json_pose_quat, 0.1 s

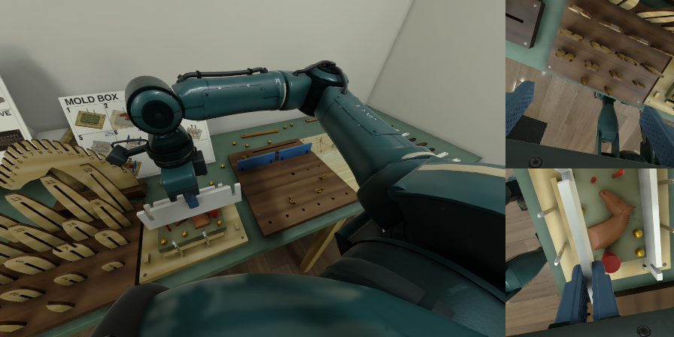R 358 -47 139, 0 0 -100, 99 -17 0, 7. L 438 325 298, 0 0 -100, 0 -100 0, 110. Base. Head -31 43. Camera 100 -43 439, 62 -38 -68, -52 -85 0
{"right": {"position": [0.358, -0.047, 0.139], "rotation": [0.001, 0.766, 0.643, 0.000], "gripper": 0.007}, "left": {"position": [0.438, 0.325, 0.298], "rotation": [0.000, -1.000, 0.000, 0.000], "gripper": 0.110}, "base": [0.000, 0.000, 0.000], "head": [-0.549, 0.750]}

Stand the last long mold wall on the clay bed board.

{"right": {"position": [0.343, -0.020, 0.112], "rotation": [-0.001, 0.766, 0.643, 0.001], "gripper": 0.000}, "head": [-0.548, 0.750]}
